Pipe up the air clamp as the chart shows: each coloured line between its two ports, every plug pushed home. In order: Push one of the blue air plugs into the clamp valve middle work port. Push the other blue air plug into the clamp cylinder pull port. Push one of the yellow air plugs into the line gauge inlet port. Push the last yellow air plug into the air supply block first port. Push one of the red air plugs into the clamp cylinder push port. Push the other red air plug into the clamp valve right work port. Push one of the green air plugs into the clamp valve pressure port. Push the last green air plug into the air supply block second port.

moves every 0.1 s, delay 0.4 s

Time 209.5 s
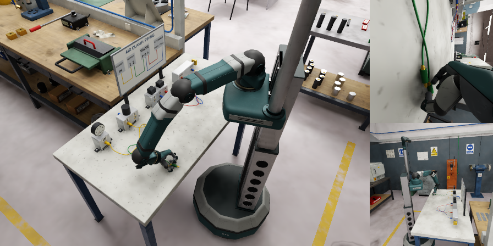C547 R487776435560576477532504595012t517527607i517566608m506543574e498664447

Rt500501500i500495500
Rt500498500i500495500
Rt500496500i500495500
Rt501503498i501497498m500501500
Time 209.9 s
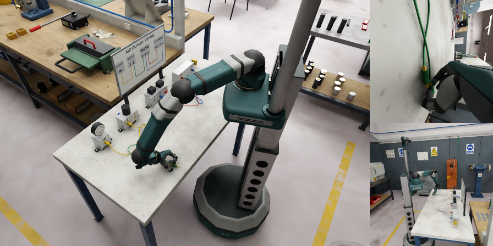C547 R487777435560576477532504595005t517532607i518562608m506543574e498665447

Rt501512494i502490494m500500498
Rt502520490i503485489m501500497
Rt502515493i503487492m500500497
Rt501510495i502490494m500500497
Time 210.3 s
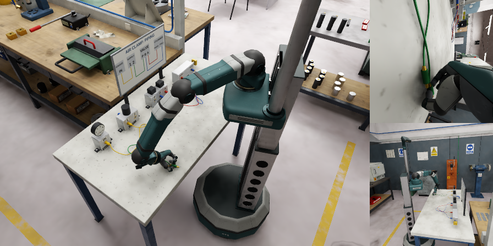C547 R487777435560576477532504595005t517530607i518557608m506543574e498665447

Rt501507497i501493496m500500498
R500499501t500502499i501498499m500500501
R500498501t500499500i501501500
Rt499496500i500503500
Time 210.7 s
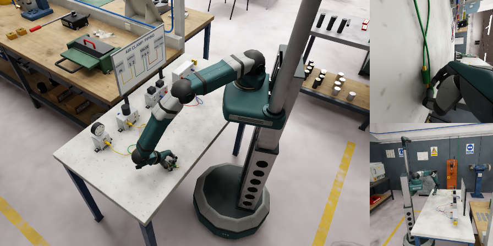C547 R487777435560576477532504595002t518533606i518557608m506543571e498665447

R500497500t499494500i499505500
R498491501t499493501i498508500m500500502
R496484502500501500500t500498500i499506500
R495480502m500500502
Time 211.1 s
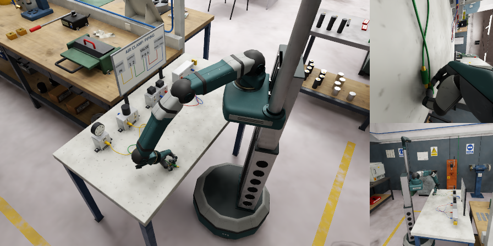C547 R487777435560576477532504595004t518532606i519559608m506543571e498664447

R494480502500501500500
R495480502
R495481502500501499500
R497488501
